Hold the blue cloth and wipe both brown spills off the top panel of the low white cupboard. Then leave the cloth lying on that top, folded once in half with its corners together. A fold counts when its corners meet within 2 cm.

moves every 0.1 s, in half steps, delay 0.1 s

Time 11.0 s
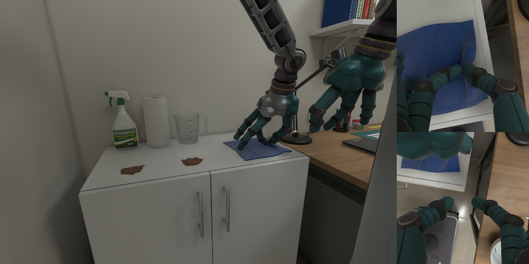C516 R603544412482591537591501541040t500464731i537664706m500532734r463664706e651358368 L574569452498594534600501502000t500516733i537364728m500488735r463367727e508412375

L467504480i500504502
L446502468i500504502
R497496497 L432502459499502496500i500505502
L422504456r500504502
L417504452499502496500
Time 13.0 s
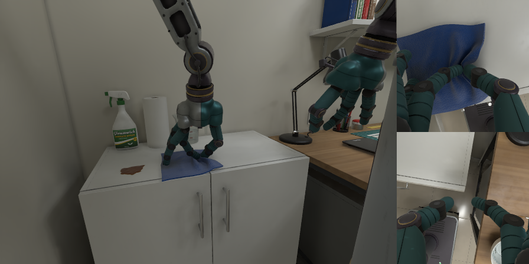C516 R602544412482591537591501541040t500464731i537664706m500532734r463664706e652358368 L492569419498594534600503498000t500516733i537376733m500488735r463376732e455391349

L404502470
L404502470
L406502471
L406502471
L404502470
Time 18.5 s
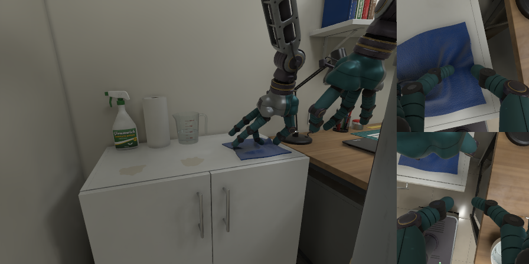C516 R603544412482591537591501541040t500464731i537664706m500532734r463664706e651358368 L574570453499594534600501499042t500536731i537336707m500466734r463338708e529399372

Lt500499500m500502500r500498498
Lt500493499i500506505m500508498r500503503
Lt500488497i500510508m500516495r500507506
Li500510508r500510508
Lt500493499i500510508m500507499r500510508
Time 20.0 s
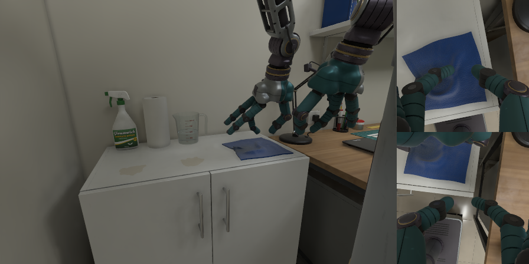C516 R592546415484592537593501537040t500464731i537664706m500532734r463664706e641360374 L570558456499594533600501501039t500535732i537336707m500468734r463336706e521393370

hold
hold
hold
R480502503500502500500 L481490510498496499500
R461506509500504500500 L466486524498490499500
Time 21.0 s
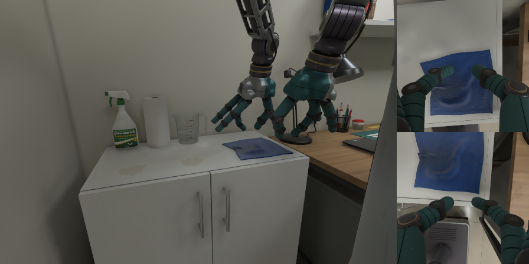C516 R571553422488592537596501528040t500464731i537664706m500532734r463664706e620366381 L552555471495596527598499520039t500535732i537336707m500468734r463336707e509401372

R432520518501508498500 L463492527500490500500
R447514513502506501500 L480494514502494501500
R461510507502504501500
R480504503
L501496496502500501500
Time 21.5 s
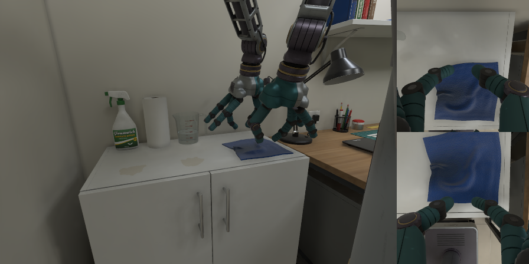C516 R560557425490592537597501524040t500464731i537664706m500532734r463664706e605371384 L548554473495596527597499523039t500535732i537336707m500468734r463336707e506404373

hold
hold
L498496499
R499496497
R498508499500498500500 L498508493
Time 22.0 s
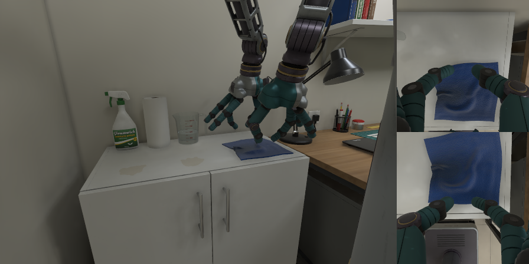C516 R560557425490592538597501524040t500464731i537664706m500532734r463664706e606371384 L548554474494596527597499523039t500535732i537336707m500468734r463336707e506404373

R496526505 L499530485500498500500
R495540509499496502500 L498550480
R495542507 L500556483500498500500
R499532502 L498548489
R499518497 L498536493
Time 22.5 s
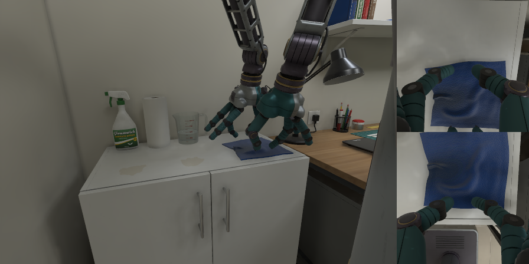C516 R559567427488592537596502526040t500464731i537664706m500532734r463664706e607381389 L548567471494596526597499525039t500535732i537336707m500468734r463336707e508410375

R499508496 L499524496
R499504497 L499510497
R498502499 L499504497
R498502499 Lm500499501
R498500499 L499502496500498500500
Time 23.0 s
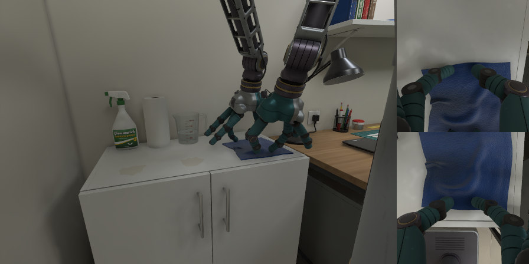C516 R559569427488592537597502526040t500464731i537664706m500532734r463664706e607383391 L548570471494596527597499525039t500535732i537336707m500468734r463336707e509413375

hold
hold
Lt500501501
hold
R499500497 Lm500498501
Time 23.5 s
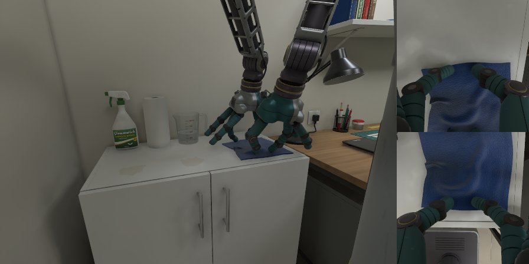C516 R559569427488592537597502526040t500464731i537664706m500532734r463664706e607383391 L548570471494596527597499525039t500535732i537336707m500468734r463336707e509413375

R500504500
R500508500 Lt500502500
R498508499
R498506499t500500501
Rt500501500i500499501m500498500r500499501
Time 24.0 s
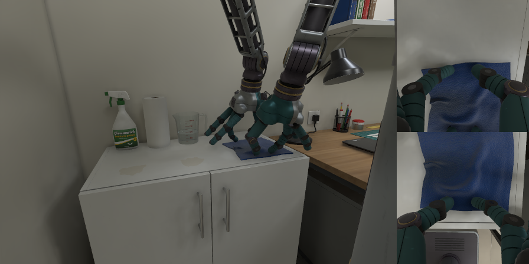C516 R559570428488592537597502526039t500465731i537664706m500532734r463664706e607385391 L548570471494596527597499525039t500535732i537336707m500468734r463336707e509413375

Rt500504499i500495505m500493498r500495505 Lt500502501m500498502
Rt500507498i500491508m500487497r500491508
Ri500490508m500489497r500490508
Rt500512497i500490508m500484495r500490508 Lt500495500m500504500
Rt500520494i500490508m500475490r500490508 Lm500506500
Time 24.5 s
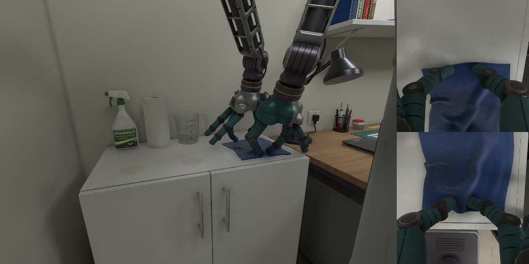C516 R559571428488592537596502526020t500471729i537654715m500519730r463654715e607385392 L548570471493596527597499525039t500536732i537336707m500468735r463336707e509413375

Rt500522492i500489507m500473488r500489507 Lt500494500
Rt500519494i500489507m500478491r500489507 Lt500495500m500505500
Rt500517494i500489507m500480492r500489507 Lt500495500m500505500
Rt500517494i500489506r500489507 Lt500495500m500505500
R498502499t500518493i500489506m500478491r500489507 Lt500495500m500505500
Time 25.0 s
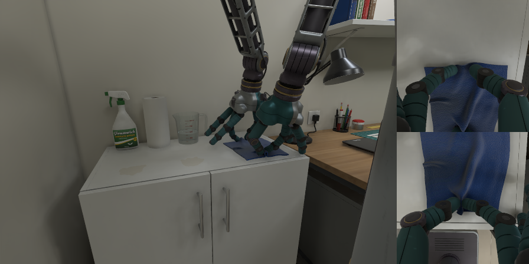C516 R559571428489592537597501526002t500479729i537638726m500509728r463644722e606385391 L548570471494596527597499525023t500528732i537336707m500477734r463336707e509413375

Rt500519492i500491505r500489506 Lt500495500m500504500
R498502499i500491504m500477490r500489506 Lt500495500m500504500
Rt500520492r500489506 Lt500495500m500504500
R498502499501500503500r500489506 Lt500495500m500504500
Rm500477489r500489506 Lt500495500m500504500
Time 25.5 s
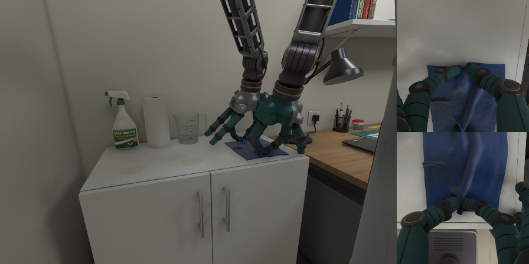C516 R559571428490592537596500526001t500479729i537625732m500509728r463639725e605385391 L548570471494596527597499525011t500522732i537336707m500483734r463336707e509413375

R498502499t500521492m500476489r500489506 Lt500495500m500504500
Rt500521491r500489506 Lt500495500m500504500
R499502497r500489506 Lt500499500m500501500
Rt500522491m500475488r500489506 Lt500490496i500503502m500515494r500503502
Lt500480491i500507506m500530486r500507506
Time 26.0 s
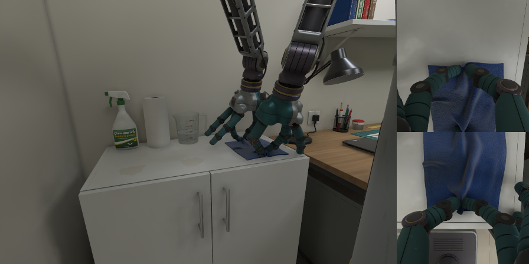C516 R560570428490592538596500526001t500480730i537624732m500509729r463636727e604385391 L548570471494596527597499525008t500520732i537336707m500484735r463337707e509413375

Lt500473487i500510508m500539479r500510508
Rm500474487 Li500510508m500535481r500510508
Rt500522490 Li500510508r500510508
Li500510507r500510507
Li500511507r500511507
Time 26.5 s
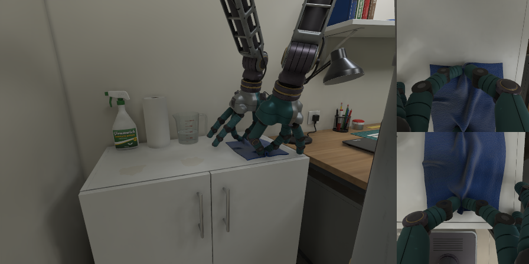C516 R560570427490592538596499526001t500480730i537624732m500509729r463635727e604384391 L548570471494596527597499525001t500517731i537351719m500488733r463351719e509413375

Li500511507r500511507
R498494499 L497492497i500511507r500511507
R499476497 L497476497i500511506r500511506
R499456497 L499454497i500511506r500510506
R499440496t500520491i500499501m500476489r500495502 L499436497i500508504r500508504
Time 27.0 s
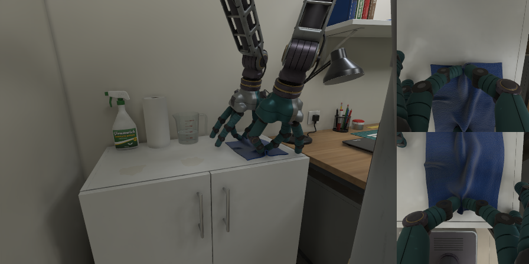C516 R559566428489592538596501526001t500480730i537624732m500509729r463627731e606380389 L548566471494596527597499525001t500517731i537368729m500488733r463367729e508409374

R494430494t500515494i500495502m500483493r500495502 L492426497i500508503r500507503
R480426491t500513495i500496502m500486495 L479426493r500504501
R469432491t500516493i500499500m500482492 L467432492i500504501r500503501
R460444488t500519492i500502499m500478490 L459444490r500502501
R460458488t500522490m500474488r500501499 L460458488
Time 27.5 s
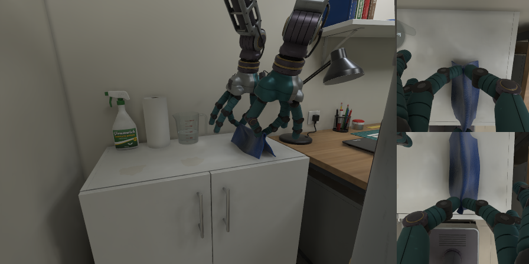C516 R554549426488592538596502526001t500480731i537622733m500509730r463623733e602364379 L542548469494596527597499525001t500517731i537376732m500488733r463375732e501396370

R464468489t500523490m500473487 L465470490
R477478492 L475480491
R491490497i500501500
Rm500473486
R501498498t500519492i500499501m500479491r500498501 L503498499500500500500
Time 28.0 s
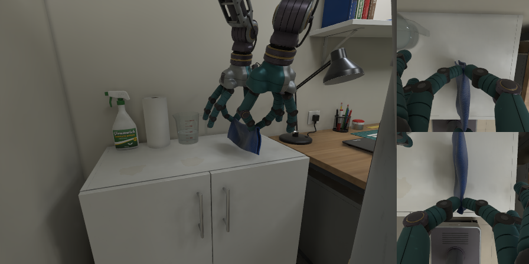C516 R549545424489592537597501526001t500480731i537624732m500509730r463624732e596360375 L537544468494596527597499525001t500517731i537376732m500488733r463376732e496393368

Rt500514495i500494502m500486495r500494503 L501496498
Rt500510497m500492498r500495502
R499496497t500510496i500498500r500499501
Rt500511496i500503499m500490497r500502499
Rr500504498
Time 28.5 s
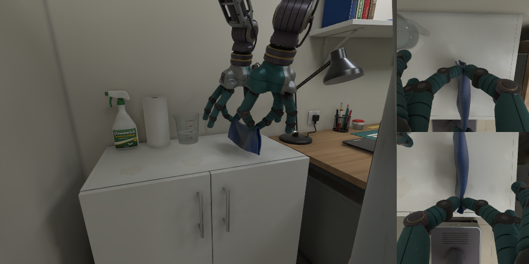C516 R549545424488592537596501526002t500480732i537620734m500510731r463621734e596360375 L537544468494596527597499525001t500517731i537376732m500488733r463376732e496393368

Ri500504499 L501496498
Rt500512495
hold
Rr500501500
R501498498 L501498498
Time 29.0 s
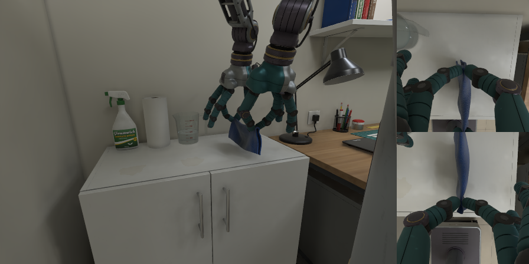C516 R549545424488592537596501526002t500479732i537624733m500510731r463623732e596360375 L537544468494596527597499525001t500517731i537376732m500488733r463376732e496393368

R515504501 L515504501e518514509
R532512505 L532512505
R552518510m500489496 L551518512
R563522514t500514494i500501499m500486495 L563522514
R566526517t500517493m500482493 L567526515
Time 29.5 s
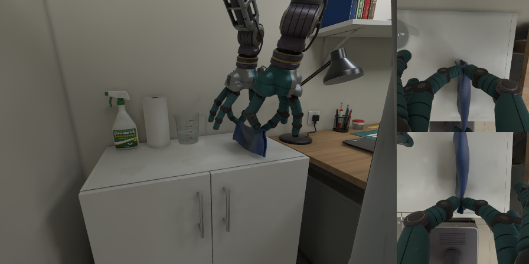C516 R560550427489592537596501526002t500479732i537624732m500509731r463624732e605364379 L549549471494596526597499525001t500517731i537376732m500488733r463376732e504398371

R569530516t500520491m500479490 L567528515
R565534515t500522490m500475488 L562534516
R559540512t500525489m500472486 L560538515
R554544510t500526488m500470485 L553544512
R550544509 L549544511
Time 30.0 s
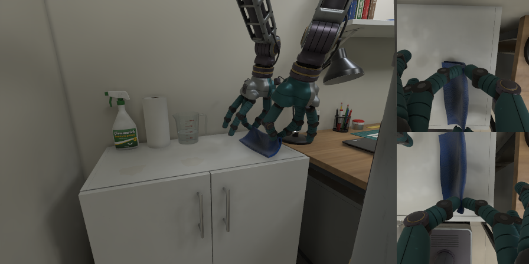C516 R577561432488592537596502526001t500480732i537625732m500509731r463624732e621374386 L565561475494596525597500525001t500517731i537376732m500488733r463376732e517412375

R540538508 L540540508
R530530506 L530532506
R516516502 L515516501
R505504498t500525489i500499501m500471486
Rt500522490i500498501m500475488r500499500 L497494497
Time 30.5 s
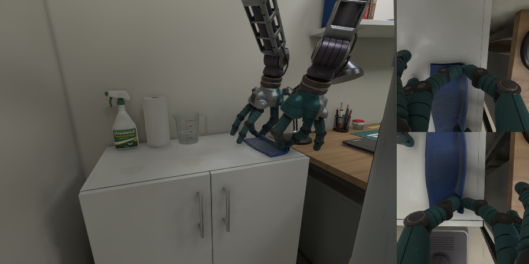C516 R582567433488592537596502526001t500480732i537625732m500509731r463624732e628381389 L571567477494596526597500525001t500517731i537376732m500488733r463376732e524420377

Rt500517492i500495502m500482492r500496502
Rt500512495i500495502m500489496r500495502
Ri500498501m500490496r500498501 L501498498
Ri500501500r500501499
R498498499i500503499r500503499
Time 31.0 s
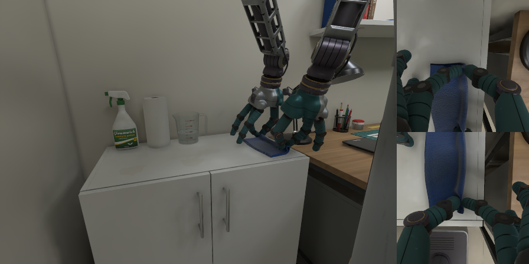C516 R582567433488592538596502526002t500480732i537621734m500510731r463620734e628381389 L571567477494596527597499525001t500517731i537376732m500488733r463376732e524420377

Rm500489496r500503499 L499494497
Ri500502499
R499496497
hold
Rt500511496i500503499m500491497r500503499 Lt500478489i500498499m500532483r500498499
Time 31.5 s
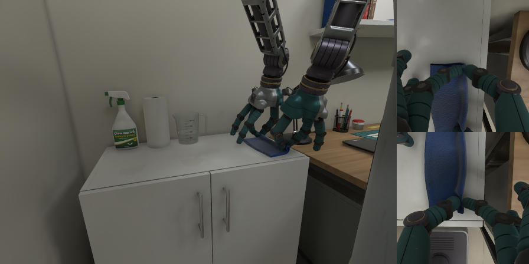C516 R582568433488592538596502526002t500480732i537624733m500510731r463623733e627382389 L571567477494596527597499525001t500517731i537376732m500488733r463376732e524420377

Rt500502498i500516492m500502500r500516492 Lt500491495i500485493m500515492r500484492
Rt500489500i500522488m500517503r500528483 Lt500510499i500475486m500490499r500478488
Rt500483500i500528483m500524504r500527483 Lt500519501i500469481m500478502r500472483
Rt500482500i500525483m500524503r500521486 Lt500521501i500475483m500475503r500477484
Rt500489500i500519485m500513501r500515489 Li500482487r500480485
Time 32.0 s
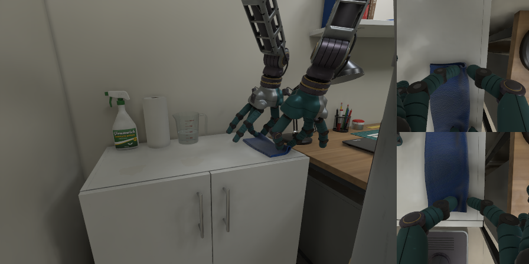C516 R582568433488592538597501526036t500466732i537653716m500531735r463653715e627382389 L571567477494596527597499525032t500532731i537345714m500471734r463347716e524420377

Rt500496500i500511491r500511491 Lt500507501m500493501
Lt500501500m500499500
Rm500499500 Lm500502500
hold
Lm500501500
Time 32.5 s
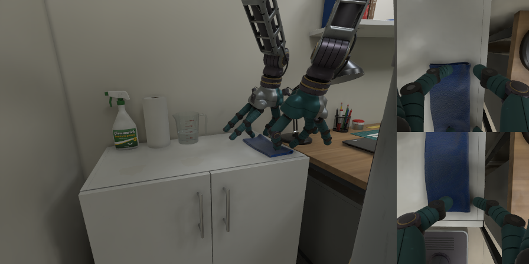C516 R582568433488592538596502526045t500462732i537664707m500535735r463664707e627382389 L571567477494596527597499525045t500538732i537336707m500465735r463336707e524420377

hold
hold
hold
hold
hold
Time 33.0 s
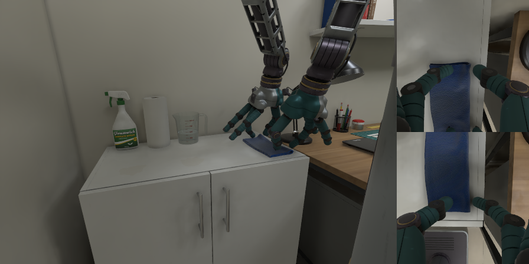C516 R582568433488592538596502526044t500462732i537664707m500535735r463664706e627382389 L571567477494596527597499525045t500538732i537336707m500465735r463336707e524420377

hold
R499476496t500496500m500505500 L497474497t500504500m500495500
R501454496t500490500m500510500 L495450496t500510500m500490500e495472496
R506436489t500485500m500515500 L487424493t500515500m500485500e488450492
R513428481t500482500m500518500 L475414487500502500500t500518500m500482500
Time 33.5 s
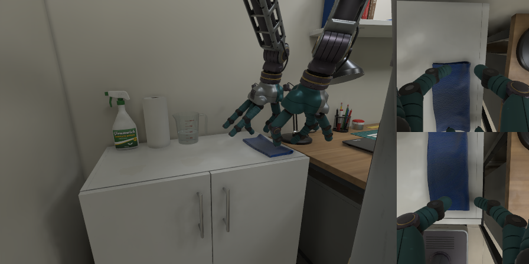C516 R584558432488592538597502526065t500452732i537664707m500546735r463664706e628374385 L569556476494596528597498525066t500548732i537336707m500454735r463336707e522412375

R526426469500498500500t500485500m500515500 L452414481501506503500t500515500m500486500
R541428457503496499500 L433420474503510503500m500491500
R551438446503494499500 L430432471503510503500
R556448439502494501500 L433444472501508503500
R552458444502496501500 L446458479499506502500
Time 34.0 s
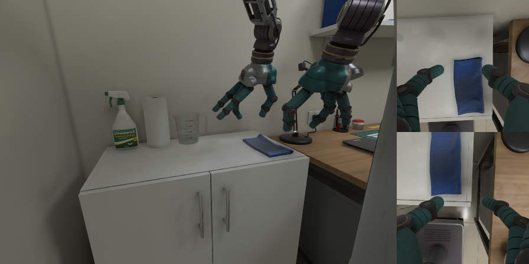C516 R594542421487591539595500530089t500440732i537664707m500558735r463664706e640358372 L555539471495594532598499517089t500560732i537336707m500443735r463336707e508390369

R545464452502496501500 L457470485499506502500
R534472463 L475484491
R525478471500498500500
R514488484 L499496497
R505494491
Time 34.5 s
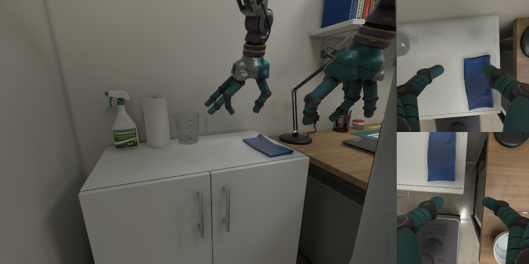C516 R603536412486590541595500532089t500440732i537664707m500558735r463664706e650352363 L549536469495594532599500515089t500560732i537336707m500443735r463336707e503387367

hold
hold
R498496499
hold
hold
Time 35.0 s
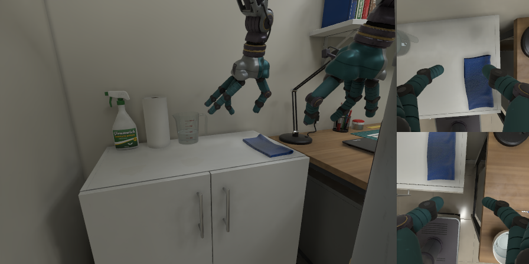C516 R603536412486591540595500532089t500440732i537664707m500558735r463664706e649352363 L549536469495595532599500515089t500560732i537336707m500443735r463336707e503387367

hold
hold
hold
hold
hold
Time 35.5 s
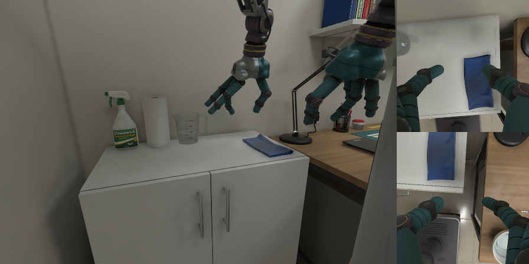C516 R603536412486591540595500532089t500440732i537664707m500558735r463664706e649352363 L549536469495595532599500515089t500560732i537336707m500443735r463336707e503387367

hold
hold
hold
hold
hold
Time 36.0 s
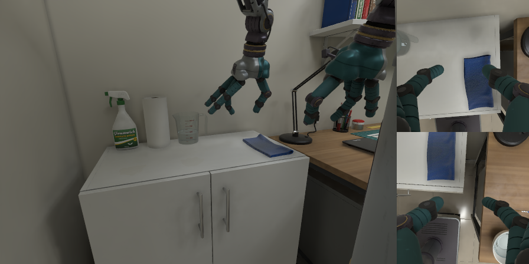C516 R603536412486591540595500532089t500440732i537664707m500558735r463664706e649352363 L549536469495595532599500515089t500560732i537336707m500443735r463336707e503387367

done
